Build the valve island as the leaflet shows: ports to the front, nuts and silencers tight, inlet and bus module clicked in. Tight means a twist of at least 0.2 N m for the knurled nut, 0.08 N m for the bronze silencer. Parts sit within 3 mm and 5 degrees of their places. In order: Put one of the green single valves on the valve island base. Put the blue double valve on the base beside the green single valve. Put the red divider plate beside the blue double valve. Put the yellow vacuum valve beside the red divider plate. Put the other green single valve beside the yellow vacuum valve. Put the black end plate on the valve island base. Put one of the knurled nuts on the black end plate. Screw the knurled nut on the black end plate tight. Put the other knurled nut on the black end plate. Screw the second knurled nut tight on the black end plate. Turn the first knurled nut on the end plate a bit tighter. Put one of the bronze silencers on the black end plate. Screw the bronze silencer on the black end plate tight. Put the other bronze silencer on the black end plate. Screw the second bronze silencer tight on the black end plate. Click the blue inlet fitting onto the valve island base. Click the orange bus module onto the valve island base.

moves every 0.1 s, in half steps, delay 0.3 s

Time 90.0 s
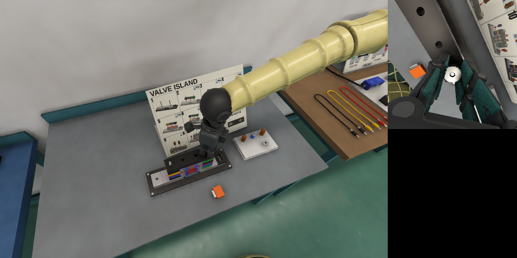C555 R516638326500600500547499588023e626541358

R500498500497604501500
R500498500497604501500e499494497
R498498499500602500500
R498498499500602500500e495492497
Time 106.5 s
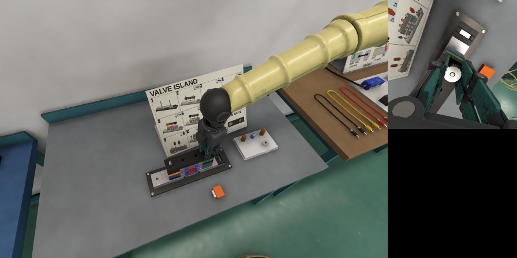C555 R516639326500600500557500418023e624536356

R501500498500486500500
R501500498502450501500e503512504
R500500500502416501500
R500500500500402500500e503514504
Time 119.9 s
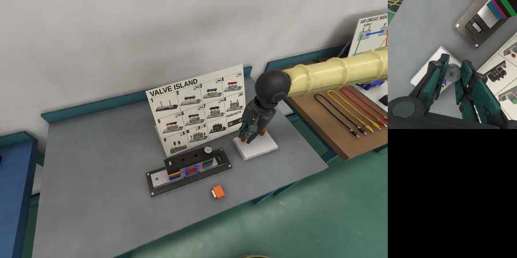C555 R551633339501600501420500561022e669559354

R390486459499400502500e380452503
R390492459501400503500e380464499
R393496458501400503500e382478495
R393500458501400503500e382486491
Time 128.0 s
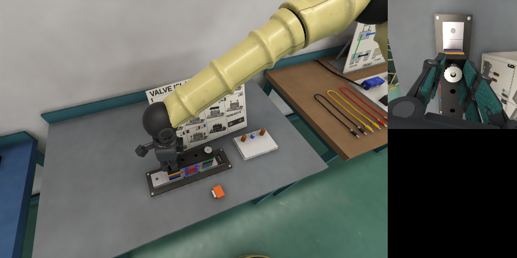C555 R483638313500600500481500598032e584523344

R500500500503396499500e507526513
R500498500502396501500
R501500498500396500500e508524511
R500498500500396500500
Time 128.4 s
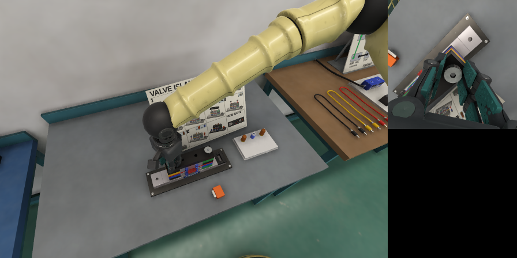C555 R482639313500600500417500556032e586529348

R498498499501396498500e504522509
R501500498503396499500
R501502498502396501500e507520508
R500498500500396500500
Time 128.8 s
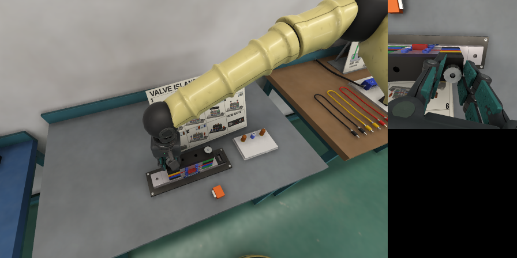C555 R482638313500600500402500481032e588534350

R500498500500396500500e505520507
R498498499500410500500
R501500498500442500500
R501498498500472500468
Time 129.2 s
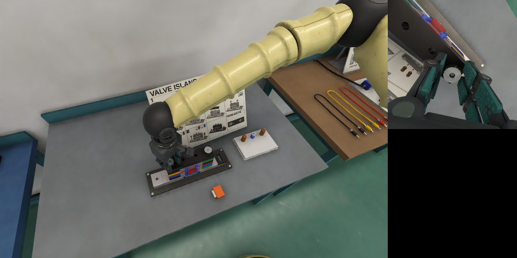C555 R483638313500600500444500417032e589538352

R501500498500490500500
R498500499
hold
R501500498500516500500e499504502
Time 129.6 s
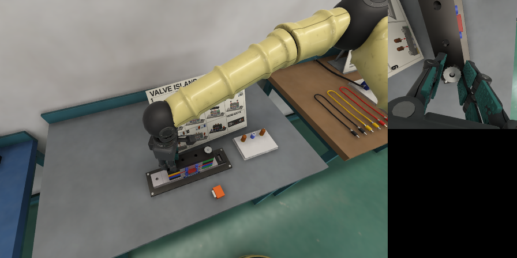C555 R483638313500600500488500401031e590540352

R501500498500556500500
R501500498500588500500e496488495
R501500498500600500500
R501500498498604499500e495484493
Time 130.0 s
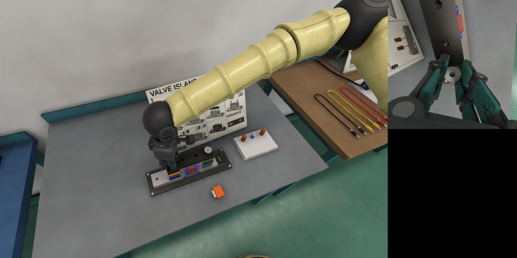C555 R482638313500600500485500401022e590540353

R501500498498604499500
R501500498499602502500e497486494
R501500498499602502500
R501500498497602501500e496480491
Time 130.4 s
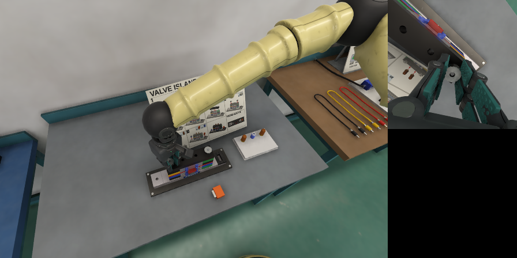C555 R482638313500600500424500435022e588536351

R501500498497602501500e496480491
R501500498500602500500e495484493
R501500498500602500500
R501500498497602501500e493476487
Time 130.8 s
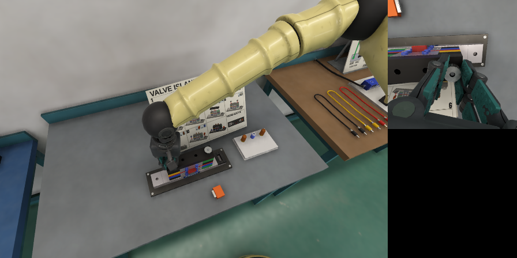C555 R482638313500600500400500507022e587532349

R501500498498604499500e493476487
R501500498500604500500
R501500498500604500500e491472484
R501502498498606499500
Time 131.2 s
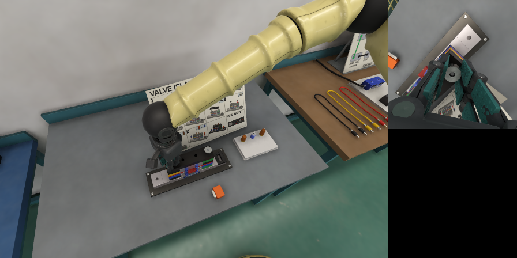C555 R482638314500600500433500574022e586527347

R502502496498608499500e487470482
R500502496498608499500
R500502496497606501500e487468477
R500502496497606501500e487470477
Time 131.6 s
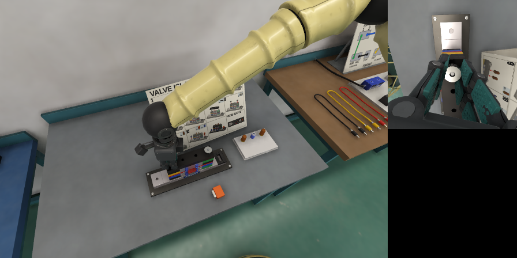C555 R482638314500600500506500600022e584521343

R500502496497608501500e485466474
R500502496498608499500e480464469
R500502496498608499500
R500502496497610501500e476458460
